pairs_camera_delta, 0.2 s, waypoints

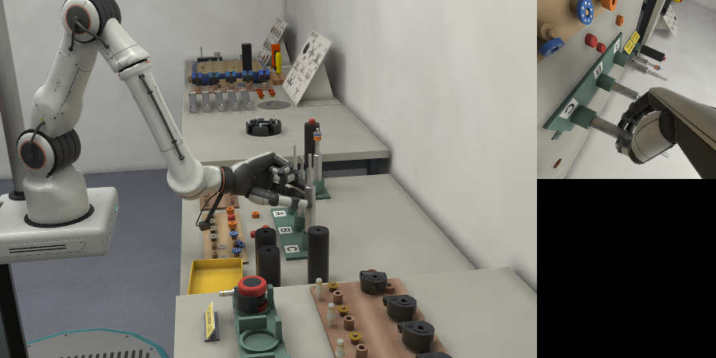R 91 50 1470, 94 31 -17, 28 -36 89, 20, tips 21 44 176, 34 85 179, 9 86 178, -15 61 79, -31 59 72. Base. Camera 701, -3 -94 -35

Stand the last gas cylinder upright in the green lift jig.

position x=+0 y=+2 z=+1 grip=-14 thumb thumb_x=+3 thumb_y=+24 thumb_z=-8 index index_x=-2 index_y=-13 index_z=-4 middle middle_x=-1 middle_y=-11 middle_z=-4 ring ring_x=+0 ring_y=+0 ring_z=+0 little little_x=+1 little_y=+0 little_z=+0
